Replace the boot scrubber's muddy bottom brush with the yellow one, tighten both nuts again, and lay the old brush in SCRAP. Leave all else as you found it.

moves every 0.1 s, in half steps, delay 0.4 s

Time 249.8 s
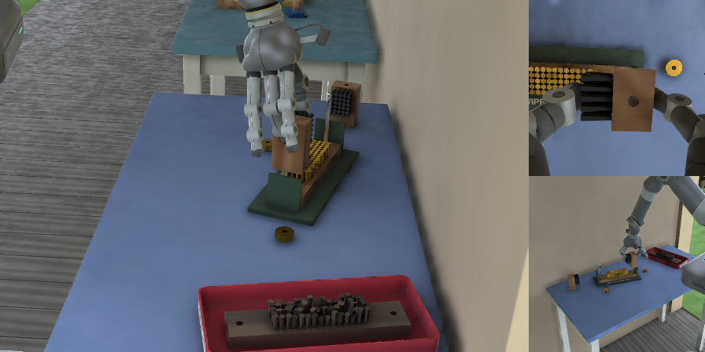C527 R520643574530594486464497407059t500457676i530595676m500539678r470599675e436501592

R500514500
R500504500
hold
hold
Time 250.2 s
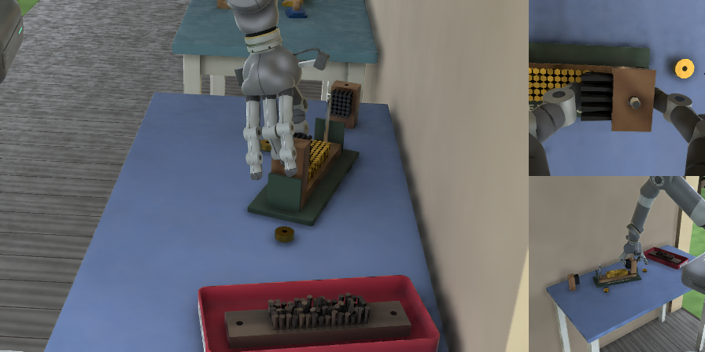C527 R520653574530594486464497407059t500457676i530595676m500539678r470599675e442506593

Rt500516497m500476494r500499500
Rt500505499m500492499
Rt500499500m500501500r500501500
Rt500498500m500502500r500501500
R500500500t500497500m500502500
R498496501t500496500m500503500
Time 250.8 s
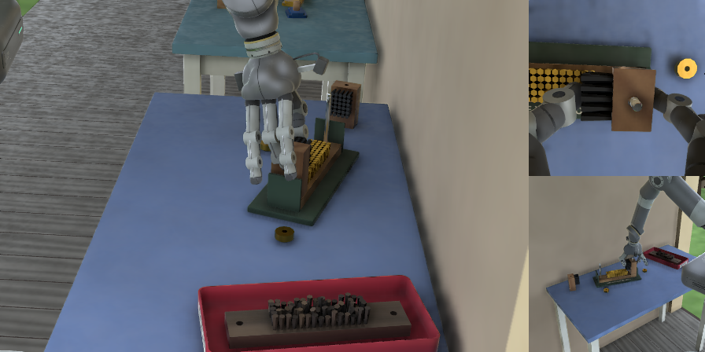C527 R520654574530594486464497407059t500457676i530595676m500539678r470599675e443508593

R489468505t500493500i500514492m500507500r500512493
R481438513t500495500i500520489m500506500r500518488
R483432531i500520488r500517488
R492444550i500516489r500513490e452476521
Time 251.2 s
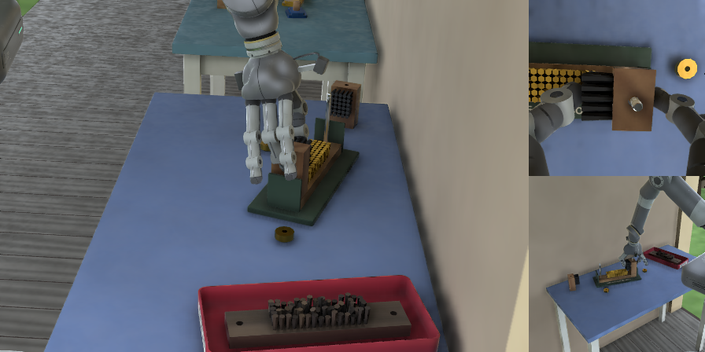C527 R520654574530594486464498407065t500454676i530595676m500543678r470600675e443508593

R507458573i500511492r500509493e462492535
R515470589498500499500i500507494e470506551
R520480598i500504497r500502498e478518557
R522488600499500498500r500502498
